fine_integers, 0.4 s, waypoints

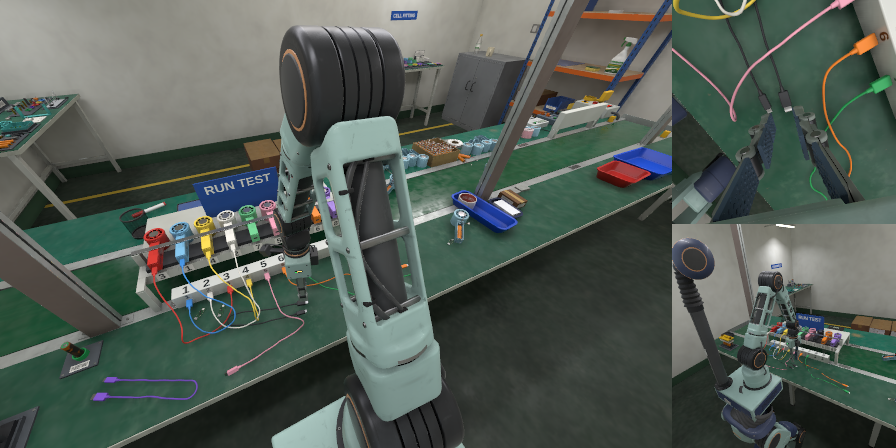R 412 12 79, 0 1 -100, 96 -28 0, 26. Base. Camera -5 99 717, 67 -32 -67, -43 -90 0
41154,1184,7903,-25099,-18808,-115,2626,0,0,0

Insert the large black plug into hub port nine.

42113,2628,2241,-24911,-19146,-127,2254,10,0,0
